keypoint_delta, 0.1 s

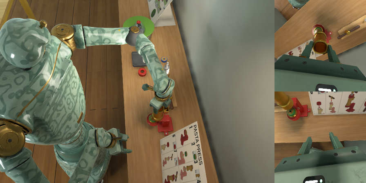R -54 1022 321, 55 82 13, 24 0 -97, 60. L 105 960 487, -1 100 1, 66 0 75, 48. Camera 1198, -1 85 52, 100 1 0

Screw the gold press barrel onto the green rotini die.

R500500500 L500502497495499491507499508
